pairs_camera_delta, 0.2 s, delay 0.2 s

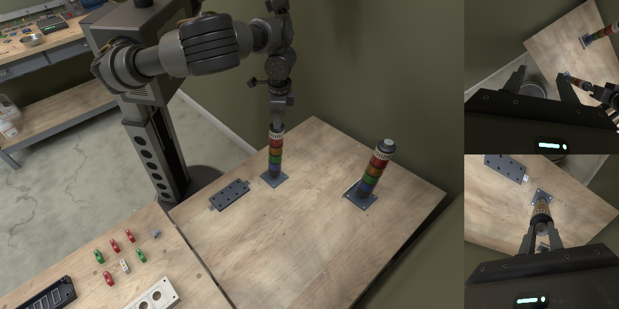R 147 -105 857, 9 67 73, 18 -73 65, 24. L 194 -428 888, 46 63 62, -11 73 -67, 62. Base. Camera 862, -8 -67 -73

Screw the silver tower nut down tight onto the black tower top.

R: position x=+1 y=+1 z=+1 grip=+15 | L: position x=+1 y=+0 z=+0 | base forward=+0 left=+0 turn_left=+0.0
